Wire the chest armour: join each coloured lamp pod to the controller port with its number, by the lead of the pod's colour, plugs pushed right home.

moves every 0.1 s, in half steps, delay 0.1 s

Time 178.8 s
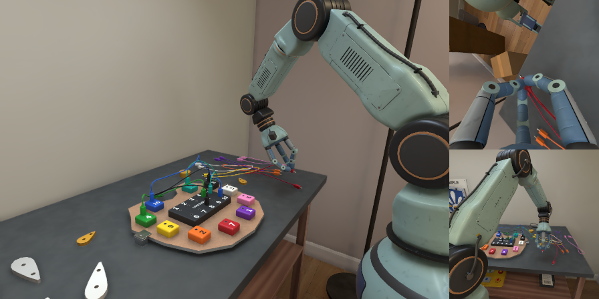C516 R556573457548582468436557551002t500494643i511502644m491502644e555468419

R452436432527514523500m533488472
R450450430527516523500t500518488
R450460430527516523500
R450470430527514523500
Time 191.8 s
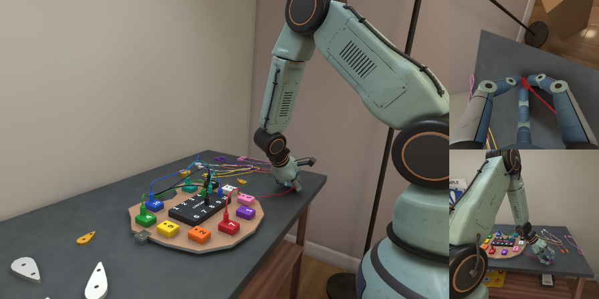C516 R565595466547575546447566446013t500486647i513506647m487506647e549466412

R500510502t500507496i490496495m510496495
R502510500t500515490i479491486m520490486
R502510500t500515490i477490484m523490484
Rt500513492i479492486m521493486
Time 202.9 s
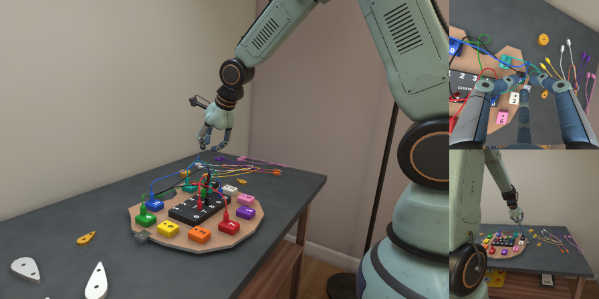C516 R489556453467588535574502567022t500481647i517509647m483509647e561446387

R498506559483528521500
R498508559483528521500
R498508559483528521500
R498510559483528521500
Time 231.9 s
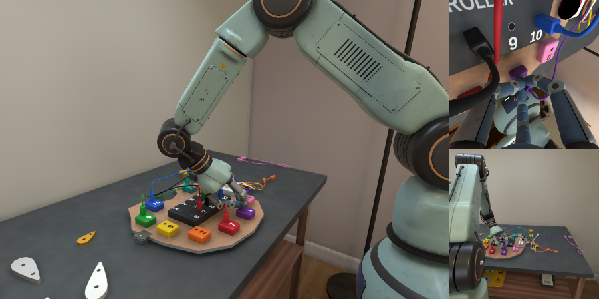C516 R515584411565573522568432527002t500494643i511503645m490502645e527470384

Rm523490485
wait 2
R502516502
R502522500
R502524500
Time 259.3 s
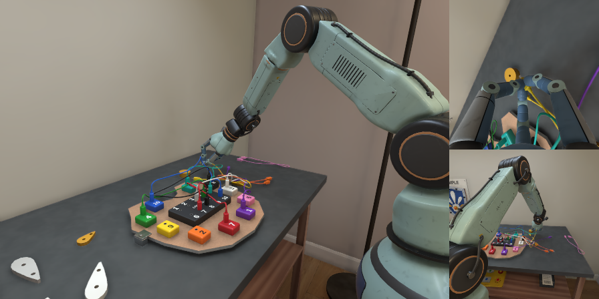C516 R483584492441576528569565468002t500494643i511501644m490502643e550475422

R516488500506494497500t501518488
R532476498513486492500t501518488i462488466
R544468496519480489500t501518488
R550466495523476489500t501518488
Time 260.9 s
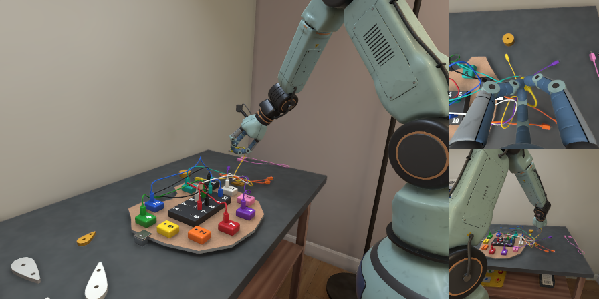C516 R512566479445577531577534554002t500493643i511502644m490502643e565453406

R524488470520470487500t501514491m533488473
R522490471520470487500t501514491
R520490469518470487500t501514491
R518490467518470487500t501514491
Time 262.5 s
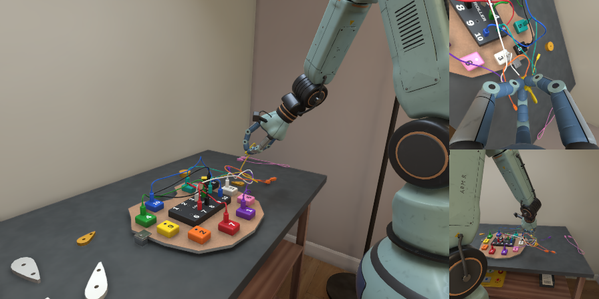C516 R523560449442578525498468595002t500493644i511502644m490502643e575441384

R493500467517468494500t501512493
R491500467517468494500t501512493i462491468m533490474
R489498467519466493500t501512493
R489500467520466495500t501512493m532490475
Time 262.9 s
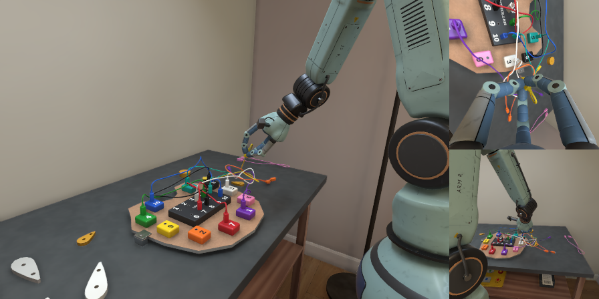C516 R521559443441578521476458588002t500493644i511502644m490502643e576440382

R488500469518468496500t501511493
R486500472518468496500t501511493i463491468
R484500472518468496500t501511493
R482502472518468498500t501511494
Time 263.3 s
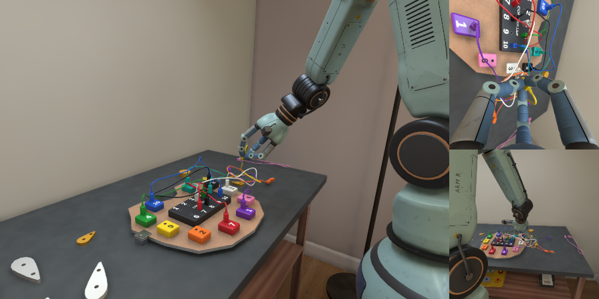C516 R518559436439577517455448572002t500493644i510502644m490502643e576440379

R478502475518466498500t501511494m533490474
R477502477518466498500t501511494i462491468
R475502477518466500500t501511494m532491475
R473502477518468500500t501510494m532491476
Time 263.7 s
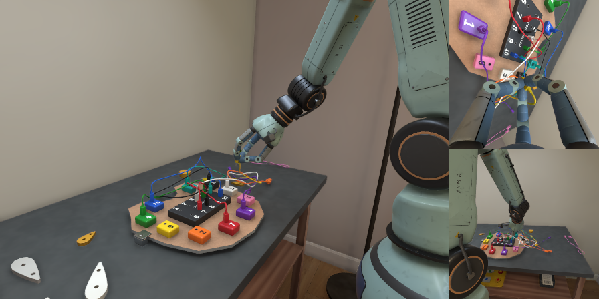C516 R513560430436576511436440548003t500493644i510502644m490502643e575440379

R473502477518468500500t501510494i463492469
R473502477518468500500t501509494
R471504478518466500500t501509495m531491477
R469506478518466502500t500520486i470486476m529487478
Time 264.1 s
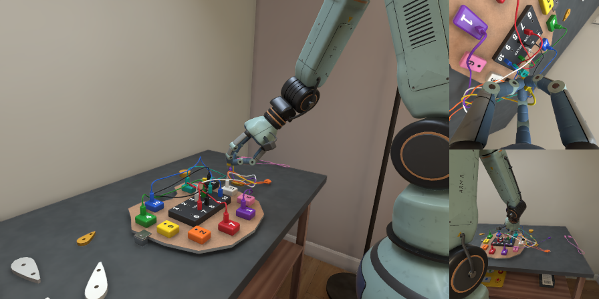C516 R508560426435576506428436526003t500493644i510502644m490502644e574441380

R467512482518466502500i469486475m530487477
R468522486518466500500
R474540489516466498500i469487476
R485556494514468496500
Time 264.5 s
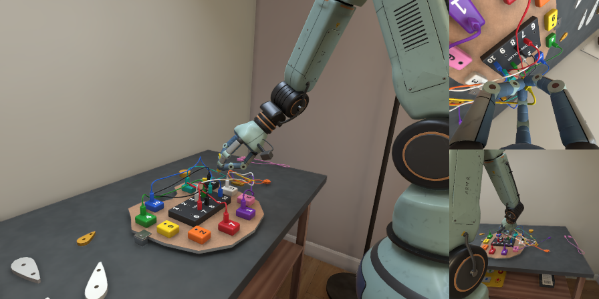C516 R501564422434575499425434498002t500494643i511501644m490502644e570443384

R494560497507478493500i468487475
R498556500501486492500
R500544500
R500530502497500496500
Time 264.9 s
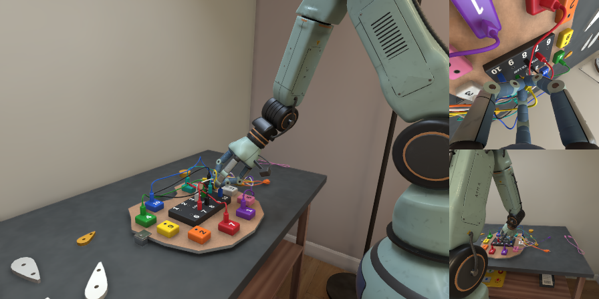C516 R499577421438578492423438483002t500494643i511501645m490502644e560450395

R500516500
R500504500
hold
hold
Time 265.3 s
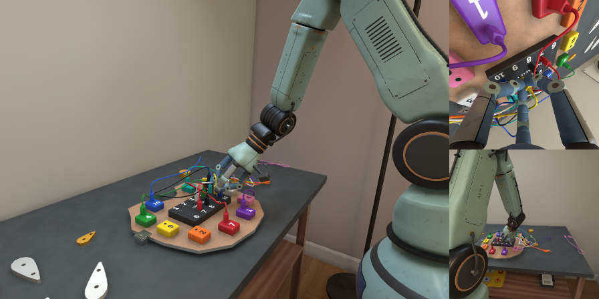C516 R500579421439579492422439484002t500494643i511501645m490502644e559451396

hold
hold
hold
hold
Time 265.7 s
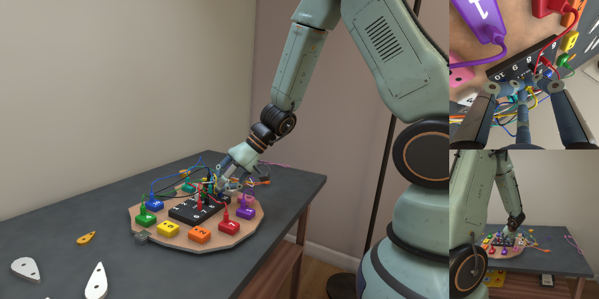C516 R500579421439579492422439484002t500494643i511501645m490502644e559451396

hold
hold
hold
hold
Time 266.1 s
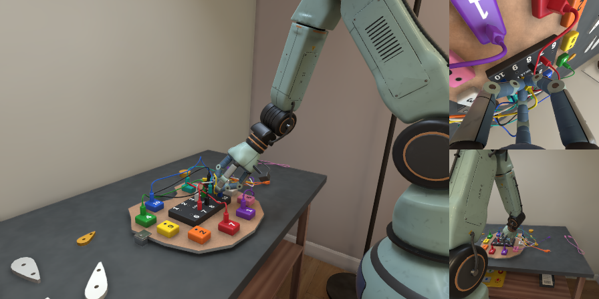C516 R500579421439579492422439484002t500494643i511501645m490502644e559451396

hold
hold
hold
hold
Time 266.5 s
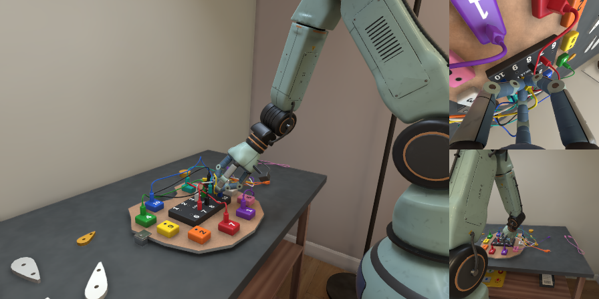C516 R500579421439579492422439484002t500494643i511501645m490502644e559451396

hold
hold
hold
hold
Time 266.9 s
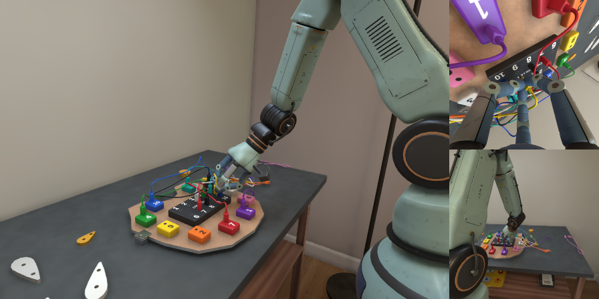C516 R500579421439579492422439484002t500494643i511501645m490502644e559451396

R496512503
R494522503502500498500
R492522503
R492516503
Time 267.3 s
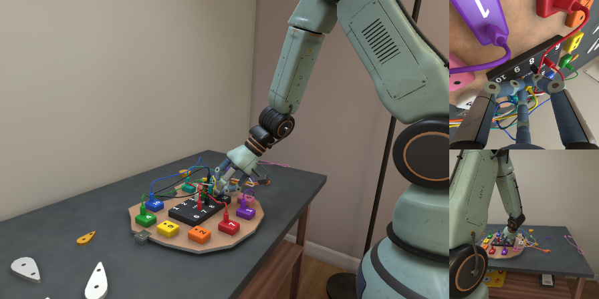C516 R499582422440580492422440484002t500494643i511501645m490502644e557452398

R498514502
R504512501
R502512502m529486477
R500512500i468486475
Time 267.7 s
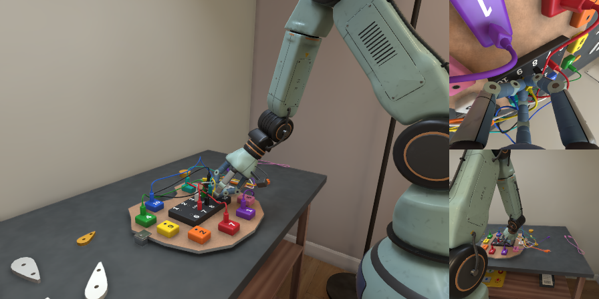C516 R499584422440579492422439484001t500495643i511502645m490503644e556454399

R498512500
R496510501
hold
hold
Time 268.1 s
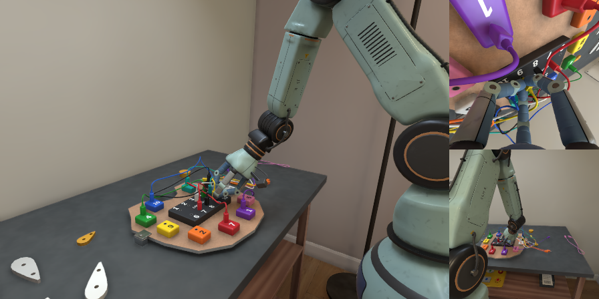C516 R498584422440579492422439484001t500495643i511502645m490503644e555454400

R498516500
R500522500
R500524500
R498526500
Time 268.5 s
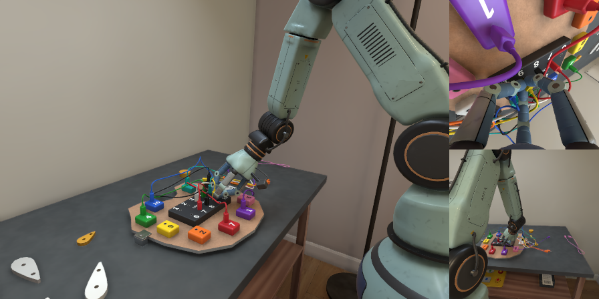C516 R499585422439579492422439484001t500496642i511502645m491504644e555455400

hold
R500520500
hold
hold
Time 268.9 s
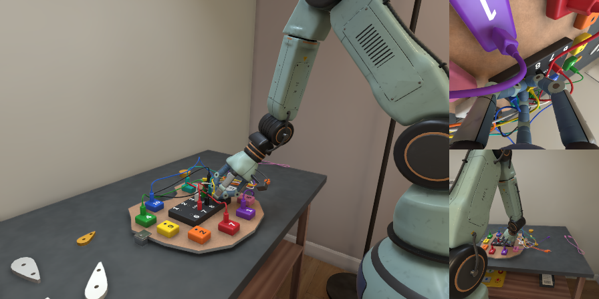C516 R499586422439579492423439484001t500497641i511504645m490505644e554456401

hold
R498510500t500513491i471486478m527485480
R498502500t500502498i483493490m515492491
R498502500t500489503i499502499m499501500
R500502500t500485504i505506502m493505503
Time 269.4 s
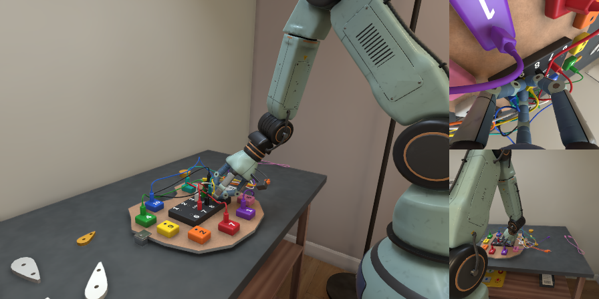C516 R498586422440579492422439484003t500494643i512503645m490504644e555455400

R500500500t500485504i505507502m493506503
R500494500t500491503i505507502m493505503
R512476502t500491504i502503501m495504502
R527452506t500492503i501500500
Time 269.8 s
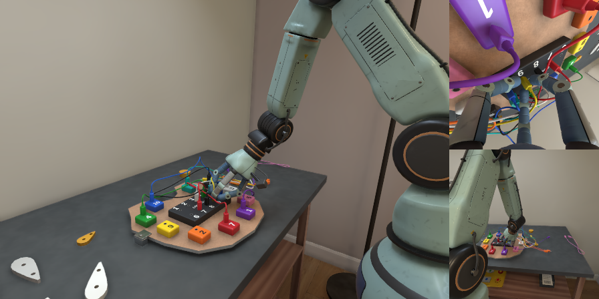C516 R499584422440580492422440484021t500483645i517511647m483510647e555454400

R540428509t500498501i500499500
R544418508501498496500t500502500m500501500
R540426509506494487500t500503499m502499499
R534438510509492481500m502498499
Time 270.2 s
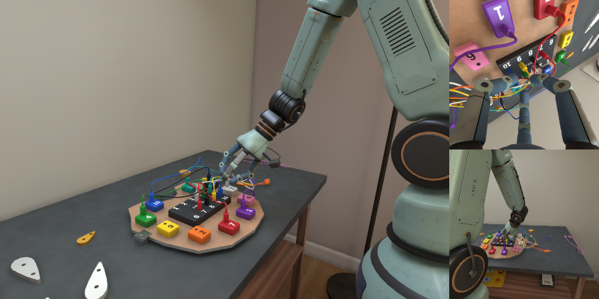C516 R507569424442581493421441483025t500480647i517510647m481512648e566446391

R528448512513492476500m502498499
R525458519513492474500
R526466527515490474500
R527474537514490472500
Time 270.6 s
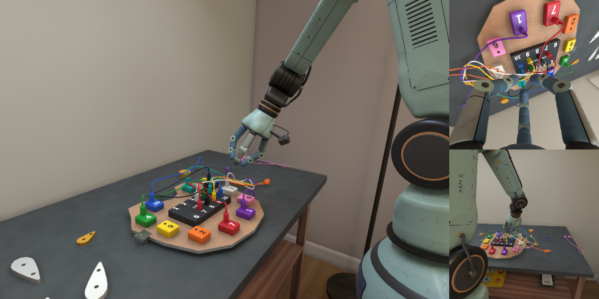C516 R513559427457590498414458473023t500481647i517510647m483510647e574440379

R528484543516490470500
R528490545518490467500
R528496545518488467500
R526498545518488467500
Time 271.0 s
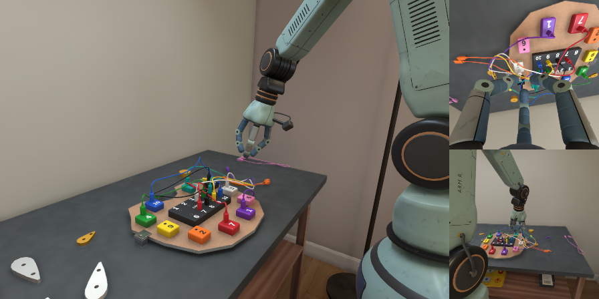C516 R521555438480598508410484460023t500481647i517510647m483510647e574440379

R526500543518490467500
R526502543518490467500
R526504543518488469500
R524506543518488467500
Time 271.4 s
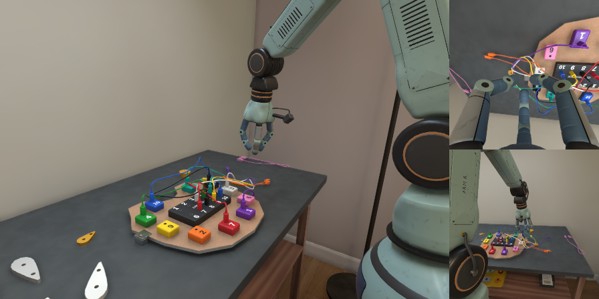C516 R526556446499598517412507453022t500481647i517510647m483510647e572441381

R524510541518490467500
R523518539518490467500
R523524537518488469500
R521530534518488469500
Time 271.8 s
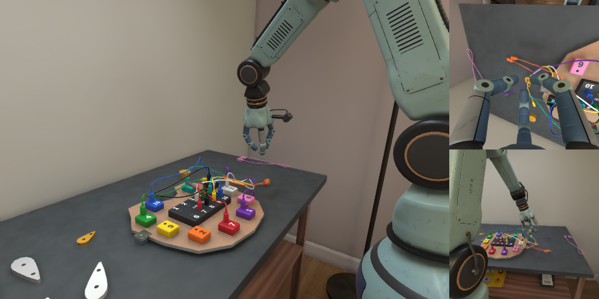C516 R532558456520593530421533449022t500481647i517510647m483510647e566444386

R518538530518488467500
R518544528518490467500
R516550526518490469500
R515556524518488469500
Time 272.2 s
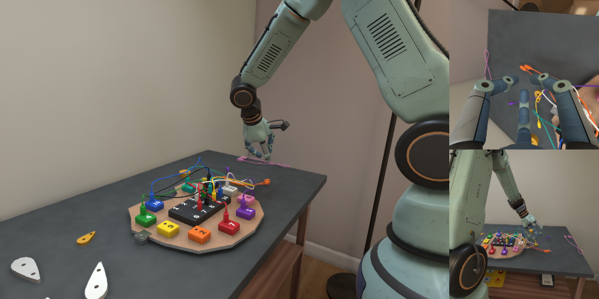C516 R537566463537582544436557448022t500481647i517510647m483510647e557450393

R513562522518488469500
R511566519518488469500
R506564511515490476500
R500558502510494483500
